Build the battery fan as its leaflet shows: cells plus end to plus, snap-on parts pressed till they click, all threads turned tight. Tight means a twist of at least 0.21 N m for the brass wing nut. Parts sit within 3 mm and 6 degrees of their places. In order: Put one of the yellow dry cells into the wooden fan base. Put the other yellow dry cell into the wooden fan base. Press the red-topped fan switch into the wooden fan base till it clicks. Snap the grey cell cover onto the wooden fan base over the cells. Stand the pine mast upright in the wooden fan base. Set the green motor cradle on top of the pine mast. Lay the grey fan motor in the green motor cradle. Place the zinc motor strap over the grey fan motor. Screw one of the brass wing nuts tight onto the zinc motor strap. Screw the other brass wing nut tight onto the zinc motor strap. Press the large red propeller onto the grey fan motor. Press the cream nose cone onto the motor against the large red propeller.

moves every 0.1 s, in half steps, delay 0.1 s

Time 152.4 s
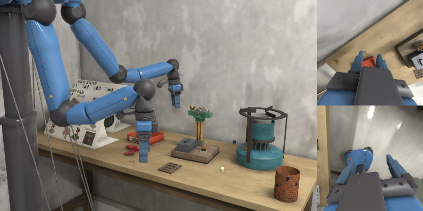C513 R487614545500600500495500400094e414581564 L523620745511599506529503404041e446567702

L458528540499478498500
L458528540500478500500
L458528540498476501500
L457528538498476501500
L457528536498476501500
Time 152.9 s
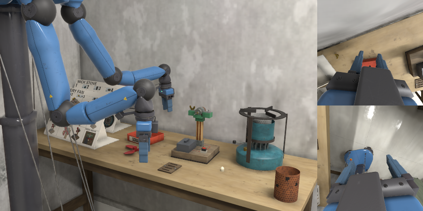C513 R487614545500600500495500400094e413581564 L511629756510599507550501413041e440570705

L457528536498476501500
L455530537498478501500
L455528537498478501500
L454528535498476501500
L454528535499476502500
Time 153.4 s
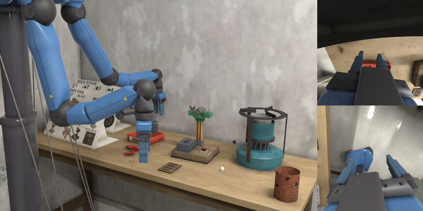C513 R487614545500600500495500400094e413581564 L499637766508599507568499427041e435570708

L452528533497476503500
L454528533497476503500
L453530531497476503500
L450528530497476503500
L448528528495476504500
